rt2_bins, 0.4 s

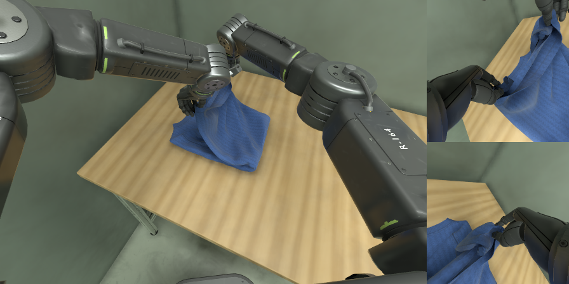R 745 -109 172, 0 0 -100, 99 -10 0, 0, tips 15 41 102, 19 52 107, 2 41 103, -11 40 103, -24 42 92. L 570 -7 172, -2 -10 -99, -79 -61 8, 0, tips 16 -43 101, 18 -53 107, 3 -41 103, -11 -40 102, -24 -43 92. Base. Head -6 52. Camera 132 -5 576, 61 -6 -79, -10 -99 0

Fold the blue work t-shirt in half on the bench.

0 128 128 128 128 128 128 255 128 128 128 128 128 128 128 128 128 128 128 128 128 128 128 128 128 128 128 128 128 255 128 128 128 128 128 128 128 128 128 128 128 128 128 128 128 138 146 128 128 128
